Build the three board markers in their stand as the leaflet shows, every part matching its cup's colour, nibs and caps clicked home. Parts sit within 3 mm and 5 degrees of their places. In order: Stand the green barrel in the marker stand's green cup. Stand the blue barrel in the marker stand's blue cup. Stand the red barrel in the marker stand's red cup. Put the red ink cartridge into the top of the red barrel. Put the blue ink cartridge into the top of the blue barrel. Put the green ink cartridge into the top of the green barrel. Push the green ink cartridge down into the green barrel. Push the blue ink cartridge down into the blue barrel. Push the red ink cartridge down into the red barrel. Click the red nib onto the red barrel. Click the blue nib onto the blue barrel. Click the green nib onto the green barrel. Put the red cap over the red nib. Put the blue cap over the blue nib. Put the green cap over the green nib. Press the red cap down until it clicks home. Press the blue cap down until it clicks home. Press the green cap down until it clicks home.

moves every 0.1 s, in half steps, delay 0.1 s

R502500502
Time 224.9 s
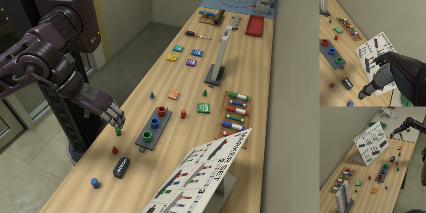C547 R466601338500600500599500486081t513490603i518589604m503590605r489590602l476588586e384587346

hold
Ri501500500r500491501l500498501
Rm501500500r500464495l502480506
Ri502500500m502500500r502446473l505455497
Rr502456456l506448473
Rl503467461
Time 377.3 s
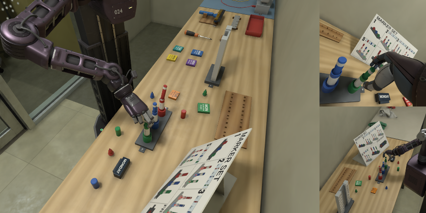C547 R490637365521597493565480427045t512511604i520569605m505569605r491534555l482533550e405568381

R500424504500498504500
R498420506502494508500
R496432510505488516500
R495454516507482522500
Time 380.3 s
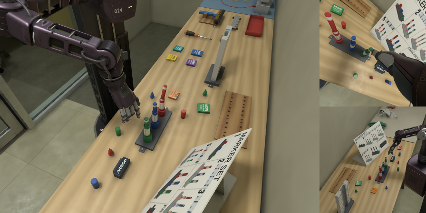C547 R470622369462589526572546449000t544577573i524606595m504559601r489571601l470576587e406551380

Rt491495502i500493503r501491470l506485465
Rm500501494
Rt499498500m500500498r500500495l501501494
R506500502r500501496
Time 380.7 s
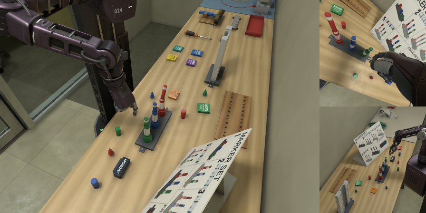C547 R470622369462589526572546449000t528568580i524594601m505534555r492530554l481531548e406551380

R518502503t500498500
R532506505t500499500
R548512506
R548518506
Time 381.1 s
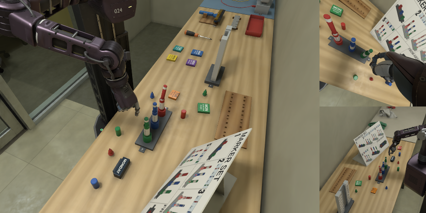C547 R473622369462589526572546449000t528566580i524593602m505534554r492531550l482531546e409551380

R536520504
R518522503
R504526506
R496528506
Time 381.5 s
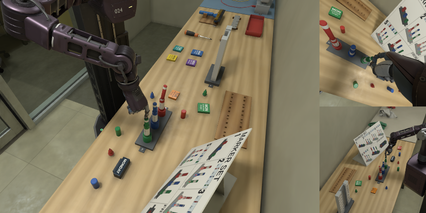C547 R480626369462589526572546449000t528566580i524593602m505534554r492531550l482531546e417552378

R492538508
R492550506502500506500
R494556504
R494558504
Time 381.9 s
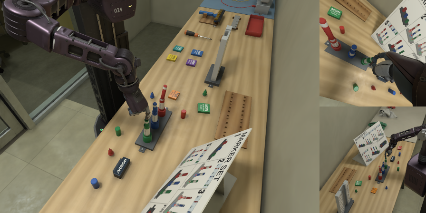C547 R480630370465590525574543448000t528566580i523592602m505534554r492531550l482531546e417554378

R492556506i501500500
R492552506e516518499
R492548506i502500500e516516499
R492544506e514514499
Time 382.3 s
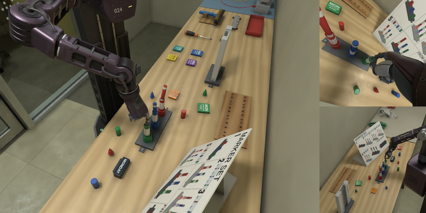C547 R480637370465590525574543448000t528566580i523593602m505534554r492531550l482531546e418558378

R492540506e512516499
R492530506i502499501e510512500
Ri502499501e510510500
hold
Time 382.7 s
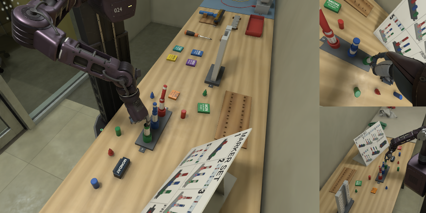C547 R480640370466591524574541447000t528566580i523592602m505534554r492531550l482531546e419559378

Ri502500500
hold
R492526504i503500500
R494520504
R496510502
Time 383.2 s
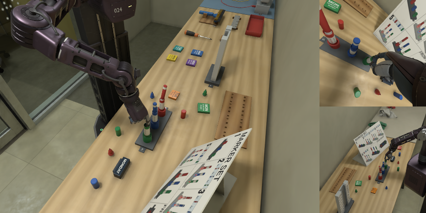C547 R480640370467591524574541447000t528566580i524592602m505534554r492531550l482531546e419559378

R498490500i502501500
R502464500
R508428508502494506500
R515404521502488504500i499500500e494450502
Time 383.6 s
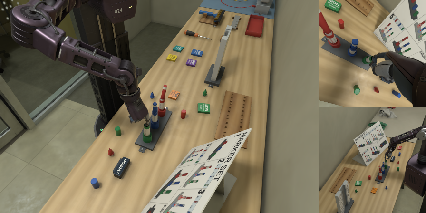C547 R480636369463589526573545448000t528566580i526593602m505534554r492531550l482531546e419558378

R522402545500470502500
R531420563500456502500i498500500
R531454563500454502500
R524492551500462502500
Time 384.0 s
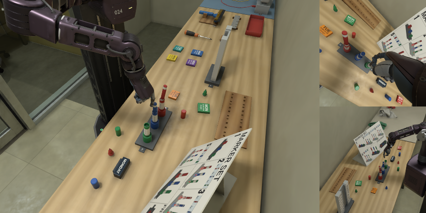C547 R485619378458589517582545465000t528566580i524593602m505534554r492531550l482531546e419549378

R513526531500478502500
R505544514502490500500
R498544506
R498538502
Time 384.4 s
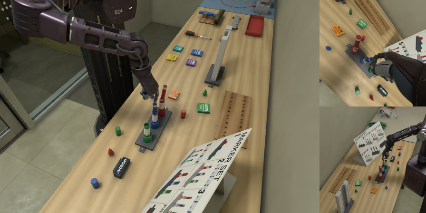C547 R487624383455589512585547477000t528566580i524593602m505534554r492531550l482531546e424550378

R498534502
R498542504
R498546502i501500500e512518497
R498546502e514516497
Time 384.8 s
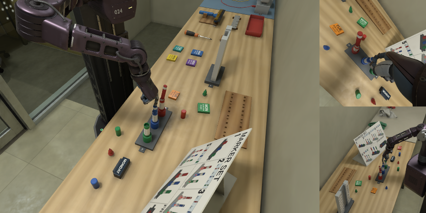C547 R487629383457589511586545477000t528566580i523592602m505534554r492531550l482531546e424554378

R498544502e514514499
R496546504
R496540502i501501499
R494536502
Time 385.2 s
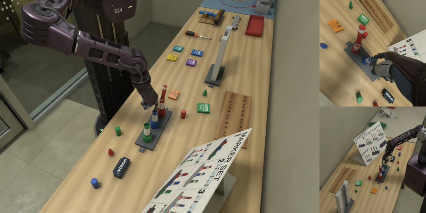C547 R487636383457589511586545477000t528566580i524592602m505534554r492531550l482531546e426556378

R496530502i502501499
R496524504
Ri502499500
Ri501499500
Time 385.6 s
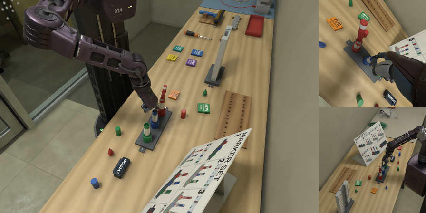C547 R487640383458590511587544476000t528566580i524591602m505534554r492531550l482531546e427558378

R494514502
Ri502501500
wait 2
R496506502i501501501
R498496502
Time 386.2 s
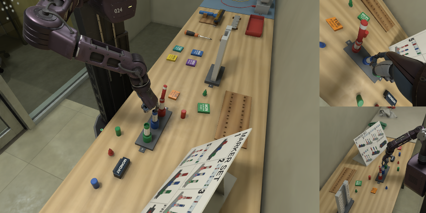C547 R487640383458590511587543476000t528566580i524590602m505534554r492531550l482531546e426559378

R500472502
R504444502500498504500i501502500
R511414512498492498500i500501500
R515398527496484494500e490448502
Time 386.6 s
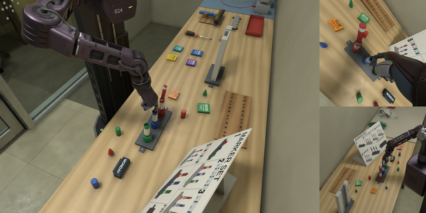C547 R487635383456589511586545477000t528566580i525592602m505534554r492531550l482531546e426556378

R528394549496472494500i499501499
R541406562498462496500i499501499
R545438566500460504500i499500500
R541472556502464508500
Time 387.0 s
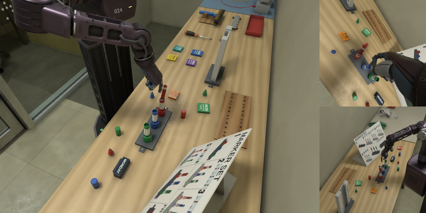C547 R492616390458591502590542490000t528566580i524593602m505534554r492531550l482531546e426547378

R528504537502476510500
R515520519i500499500
R502518508500496502500
R500508504
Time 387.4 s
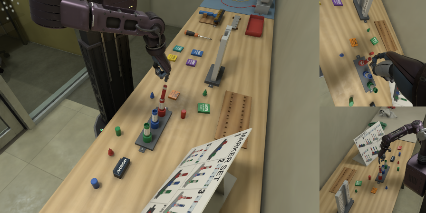C547 R498614397454589496588546507000t528566580i524592602m505534554r492531550l482531546e436546379

R500500504500500500500
R500500504
hold
R500502502
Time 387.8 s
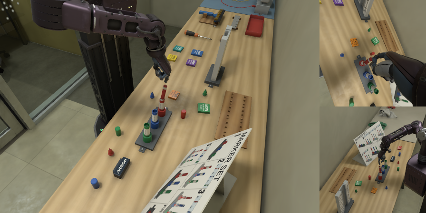C547 R498615398454589496588546507000t528566580i524592602m505534554r492531550l482531546e436546379

R502508504
R502514506
R502520508
R500520506
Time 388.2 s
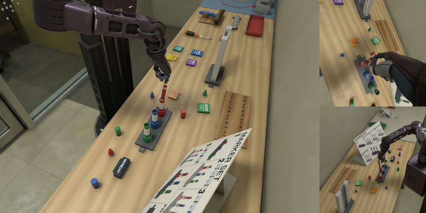C547 R498617398454589496588546507000t528566580i524592602m505534554r492531550l482531546e437547379

R498514502
R494508498
R490502496
R488502497e486492499
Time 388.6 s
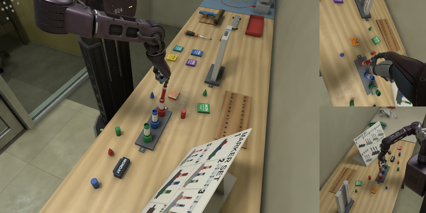C547 R497619398454589496589546507000t528566580i524592602m505534554r492531550l482531546e437549379

R488502495
R488502495
R490502496
R492502498
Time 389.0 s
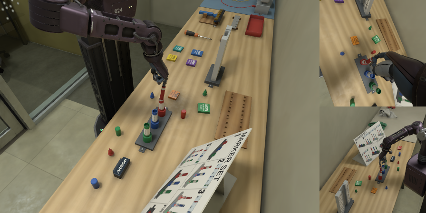C547 R495619397455589496589545507000t528566580i524594601m505534554r492531550l482531546e434548379

R496502500
Ri499497501
Ri499496501
Ri499496502
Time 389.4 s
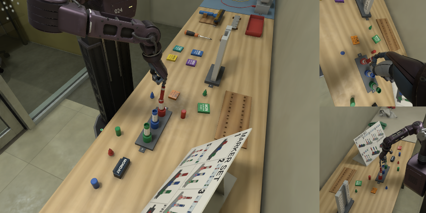C547 R495619396455589496589545507000t528566580i525594601m505534554r492531550l482531546e433548378

hold
R498504500
R496504500i499497501
R492506498i499498501
